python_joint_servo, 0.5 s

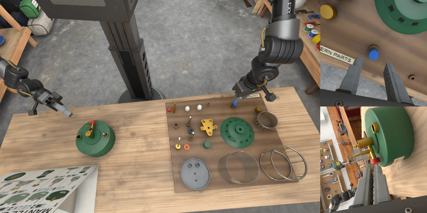R joints 40 47 -88 106 3 4 -45, 451 -83 122, 35 89 -31, -11 -28 -95, 4. L joints 85 95 -122 93 -53 -1 -65, 249 672 94, 0 0 -100, 45 -89 0, 35. Torso joints 930. Base. Camera 651 413 735, -43 -13 -89, -17 98 -6
right.servo_j([0.695, 0.822, -1.543, 1.852, 0.047, 0.062, -0.786])
right.gripper.move(0.004)
left.servo_j([1.484, 1.653, -2.127, 1.622, -0.927, -0.019, -1.142])
left.gripper.move(0.035)
torso.move(0.930)
base.move(0.000, 0.000, 0.000)

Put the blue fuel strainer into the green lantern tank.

right.servo_j([0.694, 0.823, -1.543, 1.852, 0.048, 0.063, -0.787])
right.gripper.move(0.007)
left.servo_j([1.392, 1.567, -2.215, 1.562, -0.755, 0.007, -1.103])
